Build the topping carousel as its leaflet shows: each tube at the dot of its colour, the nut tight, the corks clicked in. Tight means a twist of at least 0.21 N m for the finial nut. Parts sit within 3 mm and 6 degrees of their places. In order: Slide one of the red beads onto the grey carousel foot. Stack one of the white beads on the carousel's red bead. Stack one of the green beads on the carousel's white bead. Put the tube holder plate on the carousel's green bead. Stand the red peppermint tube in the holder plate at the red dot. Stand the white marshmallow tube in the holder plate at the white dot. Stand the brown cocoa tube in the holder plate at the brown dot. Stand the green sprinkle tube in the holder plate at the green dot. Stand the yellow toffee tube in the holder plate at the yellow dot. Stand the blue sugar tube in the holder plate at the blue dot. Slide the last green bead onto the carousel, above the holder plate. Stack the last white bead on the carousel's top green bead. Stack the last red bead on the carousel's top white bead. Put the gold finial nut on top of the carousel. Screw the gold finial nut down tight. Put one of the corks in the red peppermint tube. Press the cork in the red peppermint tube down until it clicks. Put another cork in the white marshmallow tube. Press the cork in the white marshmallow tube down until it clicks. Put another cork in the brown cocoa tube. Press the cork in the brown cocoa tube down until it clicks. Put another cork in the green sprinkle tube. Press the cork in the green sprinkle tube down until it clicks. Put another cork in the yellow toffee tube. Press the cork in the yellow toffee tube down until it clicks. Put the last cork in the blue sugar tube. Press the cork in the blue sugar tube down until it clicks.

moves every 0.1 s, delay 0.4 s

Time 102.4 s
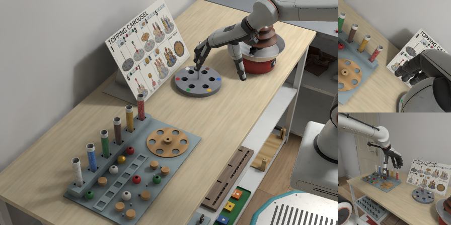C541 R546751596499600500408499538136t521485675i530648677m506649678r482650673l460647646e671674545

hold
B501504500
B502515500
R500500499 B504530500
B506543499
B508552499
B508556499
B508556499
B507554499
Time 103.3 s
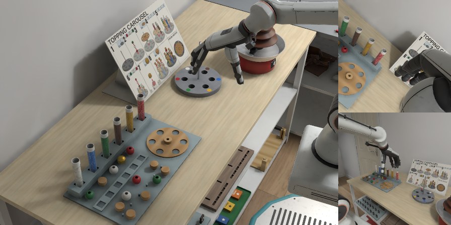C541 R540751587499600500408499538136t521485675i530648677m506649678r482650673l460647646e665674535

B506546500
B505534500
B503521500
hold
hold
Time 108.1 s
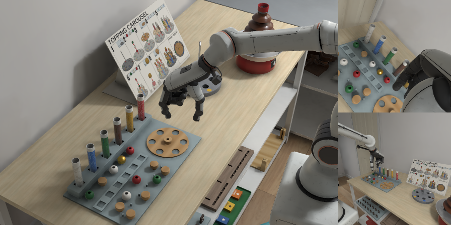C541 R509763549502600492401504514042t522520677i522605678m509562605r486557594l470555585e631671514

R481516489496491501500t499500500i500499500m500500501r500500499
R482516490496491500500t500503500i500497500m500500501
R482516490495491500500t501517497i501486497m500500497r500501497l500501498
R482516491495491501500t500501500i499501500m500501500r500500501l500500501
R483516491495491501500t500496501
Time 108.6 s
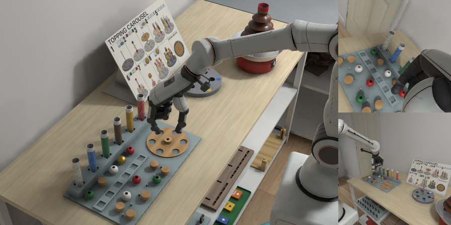C541 R498773543505599485400504495026t521532676i522597678m509561605r486557593l470555584e615672521

R483516491495490500500
R483515491495490500500
R483515491494491500500
R484515491494491501500
R485516491495491501500
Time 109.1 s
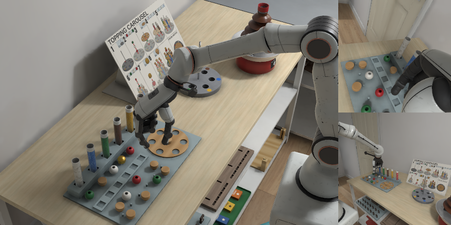C541 R488782537510597479403505476025t521534677i521599678m509562605r486557594l470555585e598676528

R485516492495492500500
R487515493495493500500
R489516494496494500500
R492515495497495501500
R496512497498497501500
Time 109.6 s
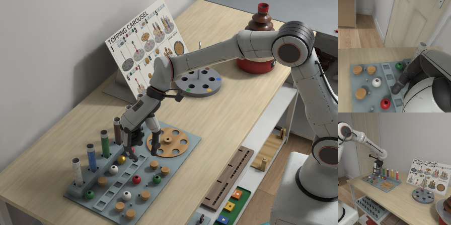C541 R479790532515595472409502459026t522534677i521599678m509562605r486557594l470555585e582685534

R499508499
R500504500
hold
R501499500500500500500
hold
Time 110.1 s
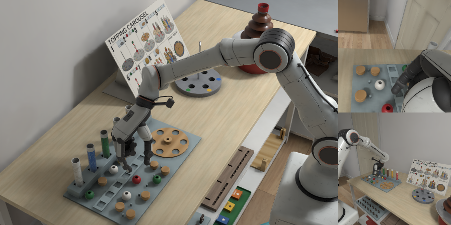C541 R475798529518593469413500451026t522534677i521599678m509562605r486557594l470555585e574691537

hold
hold
hold
R502499501
R502498501
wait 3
R501500500t500502500
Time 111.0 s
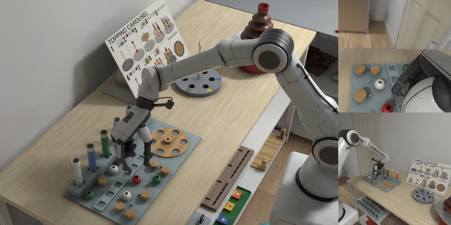C541 R475798530518593469413500451026t522534677i521599678m509562605r486557594l470555585e574691537

R501503499t500511498i501491498m500499498r500501498l501501498
R500504499t500503500i500498500m500499500r500501500l501500500
R500505499t500506499i500495499m500500499r500500499l500500499
R500505499t501516496i502485496m500500497r500500497l500500497
R500505499t500501500i500499500m500500501r499500500l500500501
R499504499t500492502i499507502l500500502
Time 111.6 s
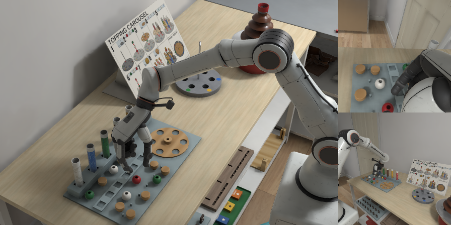C541 R475799529518593469413500451016t522540676i522594677m509561604r486557593l470556584e574691537

R499504499t499488503i498510503r500500502
R500504499
R500504499
R500505499
R500505499
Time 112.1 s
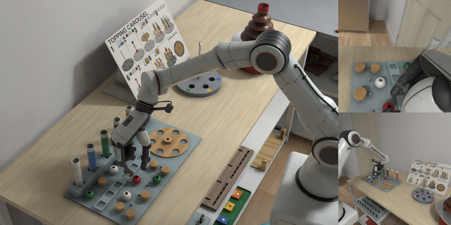C541 R474802529518593469413500451018t522539677i522595678m509561605r486557593l469556585e572693537

R501505500
R501504500
R500504500
R500504499
R500505499
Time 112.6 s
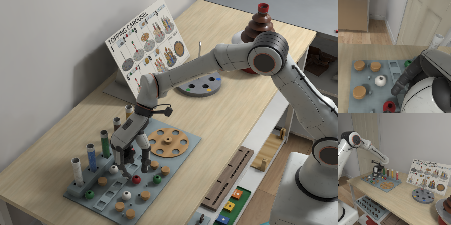C541 R473806528518593469413500451020t521537677i521596678m509561606r486557594l469556585e571694537

R501505500
R501505500
R501505500
R501505500
R501504500
